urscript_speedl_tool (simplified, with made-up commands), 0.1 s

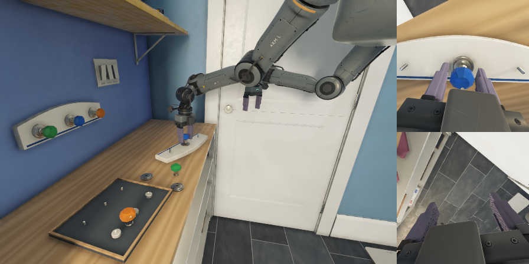R 314 247 1074, 0 100 0, 83 0 56, 94. L -57 351 848, 0 100 0, -68 0 -74, 49. Base. Camera 405, 1 35 94, 100 -2 0

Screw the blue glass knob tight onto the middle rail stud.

right: speedl(in_tool([0.000, 0.000, 0.000, 0.00, 0.00, 0.00]), a=5)
right: rq_move(0)
left: speedl(in_tool([0.000, 0.000, 0.000, 0.00, 0.00, 0.00]), a=5)
left: rq_move(180)
set_base([0.000, 0.000, 0.00])
